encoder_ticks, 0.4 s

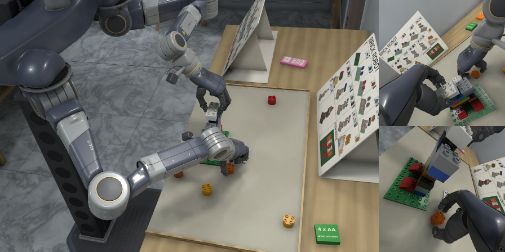R joints 39 65 -93 82 87 -52 -37, 496 -57 32, 0 0 -100, 27 96 0, 43, tips 15 18 124, 24 76 125, 6 76 125, -10 40 66, -21 39 59. L joints 25 88 -89 116 51 -92 89, 432 36 178, 0 0 -100, -100 2 0, 25, tips 15 -25 124, 23 -66 125, 5 -66 124, -10 -42 56, -22 -41 51. Torso joints 548. Base. Camera 667 -897 976, -24 71 -67, 97 24 -9
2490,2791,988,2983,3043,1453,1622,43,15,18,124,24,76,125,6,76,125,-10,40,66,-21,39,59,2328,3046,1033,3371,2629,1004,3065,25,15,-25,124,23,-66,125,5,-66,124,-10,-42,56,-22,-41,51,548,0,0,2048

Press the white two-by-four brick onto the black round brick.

2489,2790,988,2982,3043,1453,1622,43,15,17,124,24,76,125,6,76,125,-10,40,65,-21,40,59,2326,3039,1024,3369,2618,1009,3068,11,19,-59,111,22,-49,119,5,-51,118,-11,-42,56,-21,-41,52,548,0,0,2048
